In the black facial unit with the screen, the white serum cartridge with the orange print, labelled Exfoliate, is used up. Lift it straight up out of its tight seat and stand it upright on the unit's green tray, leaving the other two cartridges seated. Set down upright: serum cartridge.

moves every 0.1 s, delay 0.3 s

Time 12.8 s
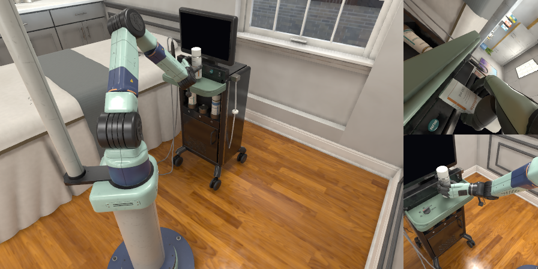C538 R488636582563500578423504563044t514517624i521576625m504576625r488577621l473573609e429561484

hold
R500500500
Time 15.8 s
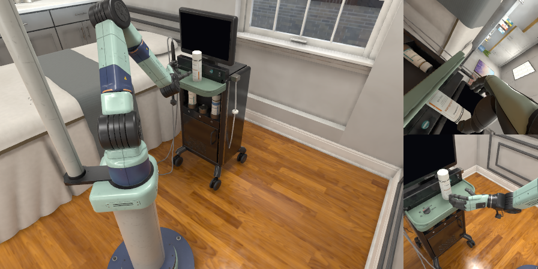C538 R470634560563500578422504563079t515500624i521594625m504593625r488594622l473594607e420548471

hold
hold
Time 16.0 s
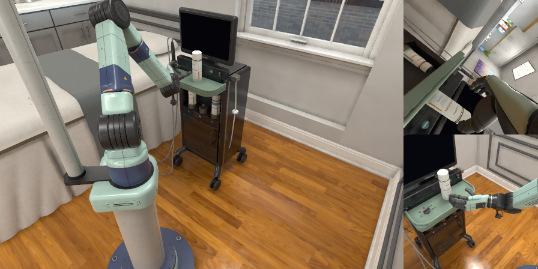C538 R470634560563500578423504563079t515500624i521594625m504593625r488594622l473594607e420548471

hold
hold
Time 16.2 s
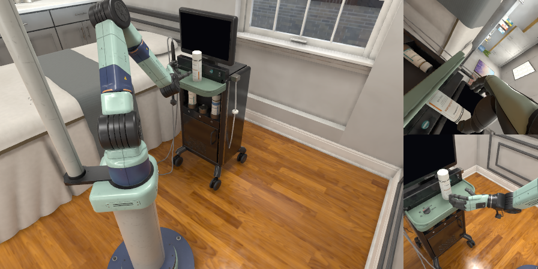C538 R470634560563500578423504563079t515500624i521594625m504593625r488594622l473594607e420548471

done
